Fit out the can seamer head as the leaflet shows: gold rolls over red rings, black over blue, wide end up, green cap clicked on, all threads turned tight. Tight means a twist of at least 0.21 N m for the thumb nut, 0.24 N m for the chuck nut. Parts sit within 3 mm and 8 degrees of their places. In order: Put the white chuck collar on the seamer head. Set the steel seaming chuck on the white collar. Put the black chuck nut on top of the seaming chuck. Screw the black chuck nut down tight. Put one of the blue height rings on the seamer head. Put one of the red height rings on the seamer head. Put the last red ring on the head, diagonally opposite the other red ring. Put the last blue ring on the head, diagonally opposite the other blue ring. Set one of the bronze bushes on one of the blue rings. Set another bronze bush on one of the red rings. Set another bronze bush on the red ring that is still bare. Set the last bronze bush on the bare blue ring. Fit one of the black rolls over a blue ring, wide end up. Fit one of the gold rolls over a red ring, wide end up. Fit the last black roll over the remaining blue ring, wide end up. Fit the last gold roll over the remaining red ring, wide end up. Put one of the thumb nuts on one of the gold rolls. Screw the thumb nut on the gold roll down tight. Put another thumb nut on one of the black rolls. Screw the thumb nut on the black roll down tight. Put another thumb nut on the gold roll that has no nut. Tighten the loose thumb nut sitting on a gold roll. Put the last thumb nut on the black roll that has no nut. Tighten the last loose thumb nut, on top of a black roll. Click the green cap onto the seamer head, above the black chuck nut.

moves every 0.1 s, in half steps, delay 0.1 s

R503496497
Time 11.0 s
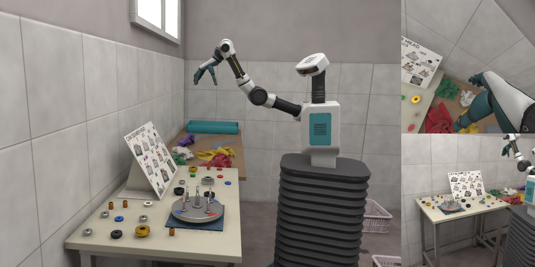C511 R507513672500600500406500534096t515488623i521606624m504606625r487607622l472604602e577527657

hold
Ri501500500r500489501l500498501
R501498496i502500500m501500500r500458494l502476507
Ri502500500m502500500r502437467l506446496
Rm502500500r503449447l507439468
Rr502476456l505461455
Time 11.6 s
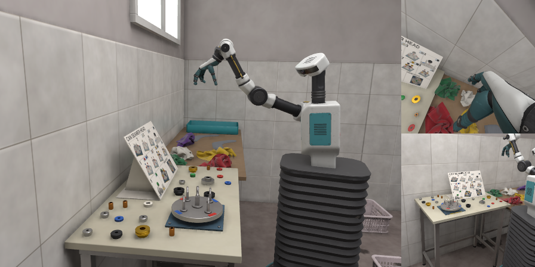C511 R507513672500600500406500534096t515488623i523605624m505606625r488550603l476563606e577527657

Rl501489465
Rr500500496l500501484
Rr500500498l500501494
R503490497r500501496l501500497
R505474497e506478500
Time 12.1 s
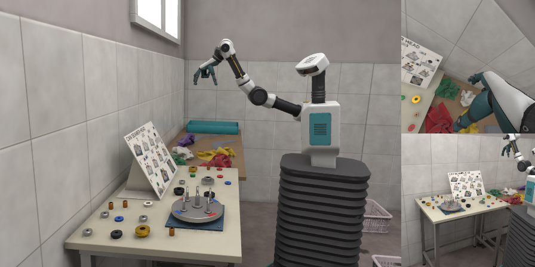C511 R507513672500600500406500534096t515488623i523606624m506606625r490539569l478539561e577527657

R507456498r500500498e509456499
R506440495501500502500r500500499e513440498
R504442495e515436498
R501450498e515440500
R498462499e510452501
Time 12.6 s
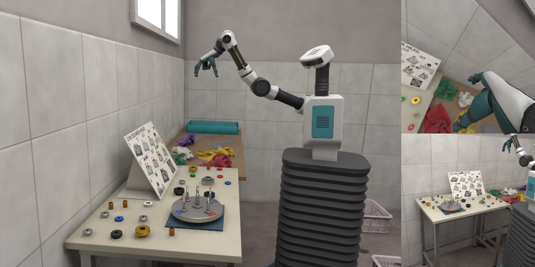C511 R508501671499600500406499533096t515488623i523606624m506606625r490540566l479539560e580515657

R498466499e506458502
R499470498e504466501
R499482498500500500500e500480500
Re496492499
hold
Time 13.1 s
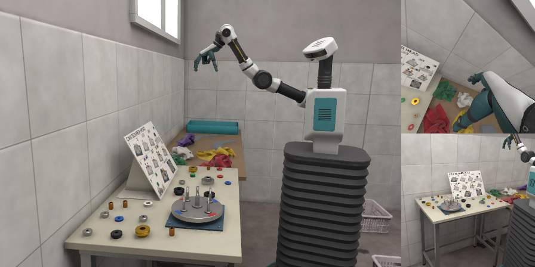C511 R507494672500600500406500534096t515488623i523606624m506606625r490540566l479539560e582505657

hold
hold
R503494497500500500500
hold
B500504502
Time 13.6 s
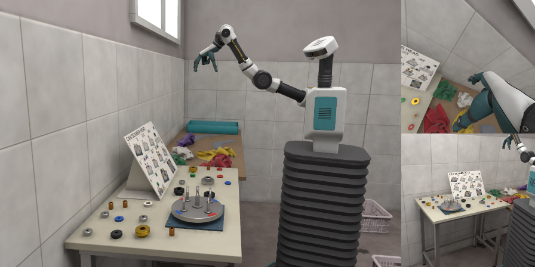C511 R507495672500600500406500533096t515488623i523606624m506606625r490540566l479539560e582506657

B501510504
B502517506
B502523509
B503530512
B503536514
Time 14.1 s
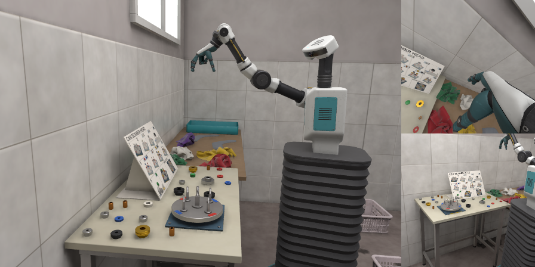C511 R501495659500600500405500531096t515488623i523606624m506606625r490540566l479539560e576505645

B504540516
B504545518
B504551520
B504556522
R503496493 B505560524
